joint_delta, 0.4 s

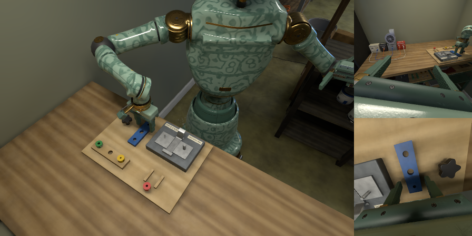R joints 77 73 -66 118 -134 115 37, 434 -358 39, 0 0 -100, -53 -84 1, 59. L joints 11 50 35 135 -102 72 -50, 449 291 258, 70 -69 -17, -71 -66 -25, 110. Torso joints 243. Base. Camera 971 -220 750, -63 -1 -78, -3 100 0

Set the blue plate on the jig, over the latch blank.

R479499499495504471506500 B500500500
